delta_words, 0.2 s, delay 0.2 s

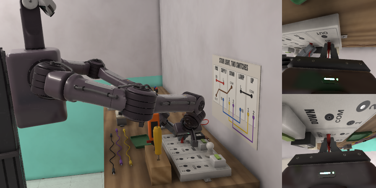R 156 493 1181, -15 70 70, -98 0 -22, 11. L 138 495 1254, 71 69 -15, 21 0 98, 10. Base. Camera 546, -1 23 97, 100 5 0

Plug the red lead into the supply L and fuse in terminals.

R right 1 up 1 near 2 tipaway 0 open 15 L right 2 up 1 away 1 tipaway 0 open 15 B500500500
